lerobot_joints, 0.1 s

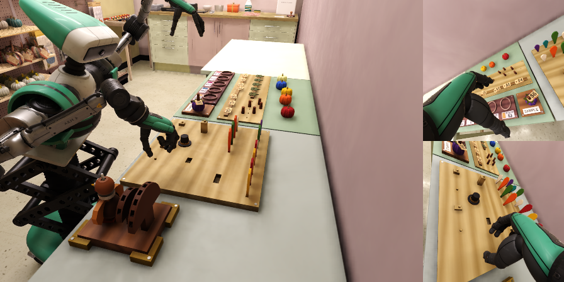R joints 84 95 -39 122 109 -74 -5, 467 -311 81, -3 0 -100, 81 58 -2, 40, tips 15 19 124, 24 74 125, 6 74 125, -10 40 66, -22 39 60. L joints 155 47 -82 91 95 -104 45, 519 196 312, 0 0 -100, -100 0 0, 96, tips 15 12 123, 21 -106 124, 4 -106 125, -13 -107 122, -28 -104 102. Torso joints 86. Base. Camera 600 -956 502, 2 86 -52, 100 -1 2
{"right_j1.pos": 84.0, "right_j2.pos": 94.9, "right_j3.pos": -38.7, "right_j4.pos": 121.6, "right_j5.pos": 109.1, "right_j6.pos": -73.9, "right_j7.pos": -4.9, "right_grip.pos": 41, "right_thumb_x.pos": 14.9, "right_thumb_y.pos": 19.4, "right_thumb_z.pos": 124.3, "right_index_x.pos": 23.6, "right_index_y.pos": 74.0, "right_index_z.pos": 125.3, "right_middle_x.pos": 6.2, "right_middle_y.pos": 74.4, "right_middle_z.pos": 125.2, "right_ring_x.pos": -9.6, "right_ring_y.pos": 40.3, "right_ring_z.pos": 66.2, "right_little_x.pos": -21.6, "right_little_y.pos": 39.1, "right_little_z.pos": 59.9, "left_j1.pos": 155.3, "left_j2.pos": 47.1, "left_j3.pos": -81.6, "left_j4.pos": 91.0, "left_j5.pos": 95.3, "left_j6.pos": -103.6, "left_j7.pos": 45.0, "left_grip.pos": 100, "left_thumb_x.pos": 15.1, "left_thumb_y.pos": 12.0, "left_thumb_z.pos": 123.1, "left_index_x.pos": 21.1, "left_index_y.pos": -105.7, "left_index_z.pos": 124.2, "left_middle_x.pos": 4.0, "left_middle_y.pos": -106.2, "left_middle_z.pos": 125.3, "left_ring_x.pos": -12.5, "left_ring_y.pos": -106.9, "left_ring_z.pos": 121.5, "left_little_x.pos": -28.1, "left_little_y.pos": -104.4, "left_little_z.pos": 102.2, "t1.pos": 85.5, "forward.pos": 0.0, "left.pos": 0.0, "turn_left.pos": 0.0}

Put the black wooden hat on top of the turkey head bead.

{"right_j1.pos": 83.5, "right_j2.pos": 87.6, "right_j3.pos": -38.1, "right_j4.pos": 119.8, "right_j5.pos": 108.7, "right_j6.pos": -76.0, "right_j7.pos": -10.1, "right_grip.pos": 42, "right_thumb_x.pos": 15.1, "right_thumb_y.pos": 19.4, "right_thumb_z.pos": 124.1, "right_index_x.pos": 23.6, "right_index_y.pos": 74.0, "right_index_z.pos": 125.4, "right_middle_x.pos": 6.2, "right_middle_y.pos": 74.5, "right_middle_z.pos": 125.1, "right_ring_x.pos": -9.7, "right_ring_y.pos": 40.2, "right_ring_z.pos": 65.5, "right_little_x.pos": -21.4, "right_little_y.pos": 39.1, "right_little_z.pos": 60.0, "left_j1.pos": 155.2, "left_j2.pos": 47.1, "left_j3.pos": -81.6, "left_j4.pos": 91.0, "left_j5.pos": 95.3, "left_j6.pos": -103.6, "left_j7.pos": 45.0, "left_grip.pos": 100, "left_thumb_x.pos": 15.1, "left_thumb_y.pos": 12.0, "left_thumb_z.pos": 123.1, "left_index_x.pos": 21.1, "left_index_y.pos": -105.7, "left_index_z.pos": 124.2, "left_middle_x.pos": 4.0, "left_middle_y.pos": -106.2, "left_middle_z.pos": 125.3, "left_ring_x.pos": -12.5, "left_ring_y.pos": -106.9, "left_ring_z.pos": 121.5, "left_little_x.pos": -28.1, "left_little_y.pos": -104.4, "left_little_z.pos": 102.2, "t1.pos": 85.5, "forward.pos": 0.0, "left.pos": 0.1, "turn_left.pos": 0.0}
